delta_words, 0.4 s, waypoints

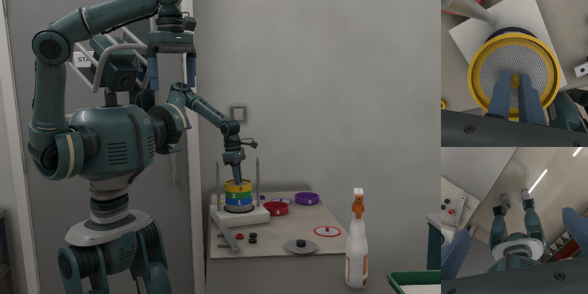R -114 29 1024, 0 100 0, -65 0 -76, 110. L 55 428 1595, 13 99 -6, -42 0 -91, 11. Base. Camera 601, -1 18 98, 100 3 0

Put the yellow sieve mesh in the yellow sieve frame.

R right 0 L down 13 away 1 close 3 B500500500
